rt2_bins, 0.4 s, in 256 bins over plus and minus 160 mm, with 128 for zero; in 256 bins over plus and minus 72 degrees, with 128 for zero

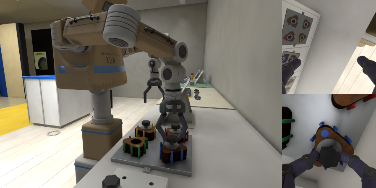R 432 -241 92, 0 0 -100, 96 28 0, 31, tips 0 -24 146, 0 24 146. L 277 185 136, 0 0 -100, -92 -40 0, 102, tips 0 60 146, 0 -59 147. Base. Camera 484 -810 352, -28 94 -17, 96 29 0

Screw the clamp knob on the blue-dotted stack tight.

0 128 128 128 128 129 126 173 128 110 133 128 153 136 128 128 128 128 128 128 49 128 128 128 128 128 128 128 128 128
